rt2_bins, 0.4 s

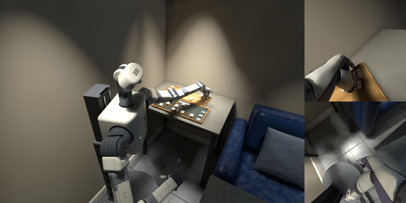R 285 -30 622, -74 26 -62, 68 25 -69, 96, tips 15 -12 123, 21 106 124, 4 106 125, -13 107 122, -28 104 102. L 535 841 784, 10 17 -98, -50 -85 -19, 21, tips 15 -22 124, 15 -71 125, 7 -44 74, -10 -40 66, -21 -39 59. Base. Camera 371 -681 1672, -21 81 -54, 97 24 -2

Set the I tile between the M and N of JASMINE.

0 128 128 128 128 128 128 0 128 128 128 128 128 128 128 128 128 128 128 128 128 128 128 128 127 141 128 128 120 245 129 120 126 129 135 126 128 128 126 128 128 126 128 128 125 128 128 128
